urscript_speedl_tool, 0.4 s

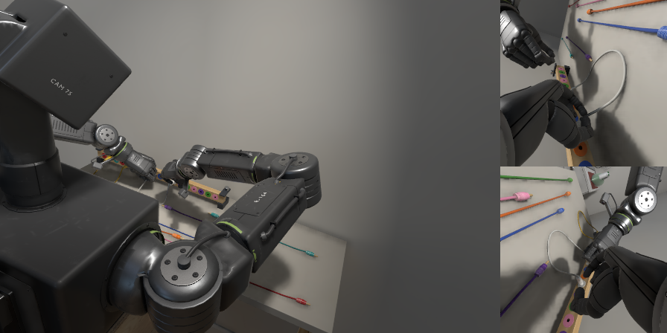R -137 570 811, 14 87 47, -93 -4 36, 10, tips 14 23 91, 14 56 91, 6 36 62, -8 34 56, -18 33 50. L -244 617 888, 20 87 44, -93 3 36, 0, tips 15 -31 91, 16 -45 93, 5 -36 62, -8 -34 55, -18 -33 50. Base. Camera 647, 8 50 86, 99 -16 0

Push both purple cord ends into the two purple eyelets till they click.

speedl(in_tool([0.000, 0.000, 0.000, 0.00, 0.00, 0.00]), a=5) # right
rq_move(223) # right
set_thumb([0.000, 0.000, 0.000]) # right
set_index([0.000, 0.000, 0.000]) # right
set_middle([0.000, 0.000, 0.000]) # right
set_ring([0.000, 0.000, 0.000]) # right
set_little([0.000, 0.000, 0.000]) # right
speedl(in_tool([-0.020, 0.000, 0.011, 0.00, 0.00, 0.00]), a=5) # left
rq_move(255) # left
set_thumb([0.001, -0.006, -0.003]) # left
set_index([0.000, 0.007, -0.002]) # left
set_middle([0.000, 0.000, 0.000]) # left
set_ring([0.000, 0.000, 0.000]) # left
set_little([0.000, 0.000, 0.000]) # left
set_base([0.000, 0.000, 0.000])
